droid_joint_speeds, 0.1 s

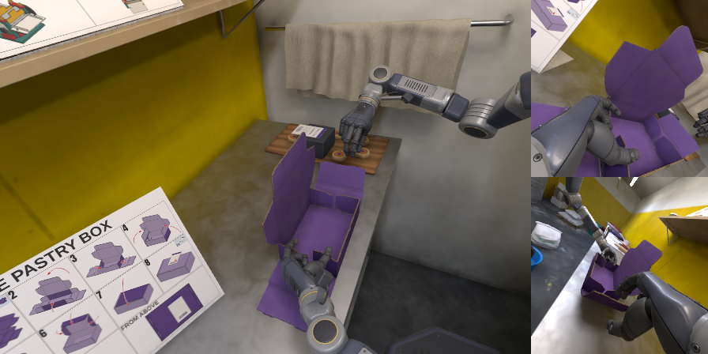R joints 62 51 -57 73 100 -95 -78, 475 -260 137, 5 36 -93, 16 92 36, 48, tips 15 15 124, 24 78 125, 6 78 125, -10 40 66, -22 39 60. L joints 81 36 -108 83 129 -30 -18, 482 81 62, 3 -97 -24, -100 -4 3, 47, tips 22 -3 125, 18 -88 126, 6 -43 73, -10 -41 65, -21 -39 59. Torso joints 637. Base. Camera 295 493 640, 45 -65 -61, -87 -49 -12

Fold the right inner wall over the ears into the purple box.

[-0.24, 0.00, 0.07, -0.74, 0.17, -0.21, -0.72, 0.50, 0.000, 0.000, 0.000, 0.000, 0.000, 0.000, 0.000, 0.000, 0.000, 0.000, 0.000, 0.000, 0.000, 0.000, 0.000, 0.00, 0.00, 0.00, 0.00, 0.00, 0.00, 0.00, 0.50, 0.000, 0.000, 0.000, 0.000, 0.000, 0.000, 0.000, 0.000, 0.000, 0.000, 0.000, 0.000, 0.000, 0.000, 0.000, 0.000, 0.000, 0.000, 0.00]
